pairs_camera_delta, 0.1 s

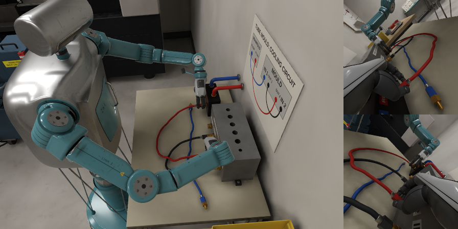R 160 171 1015, 8 62 78, -6 -78 63, 10, tips 18 37 123, 21 63 126, 3 62 126. L 142 -50 1228, 9 74 66, -4 -66 75, 10, tips 19 -34 124, 22 -60 125, 0 -60 127. Base. Camera 921, -6 -69 -72

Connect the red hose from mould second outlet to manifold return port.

R: position x=-3 y=+0 z=+1 rotation rx=+0.0 ry=+0.1 rz=+0.1 grip=-10 thumb thumb_x=+3 thumb_y=+37 thumb_z=-21 index index_x=-1 index_y=-29 index_z=-13 middle middle_x=+2 middle_y=-17 middle_z=-7 | L: position x=-2 y=-1 z=-2 rotation rx=-0.1 ry=-0.3 rz=-0.6 grip=-10 thumb thumb_x=+2 thumb_y=-39 thumb_z=-22 index index_x=-3 index_y=+27 index_z=-13 middle middle_x=+4 middle_y=+18 middle_z=-9 | base forward=+0 left=+0 turn_left=+0.0
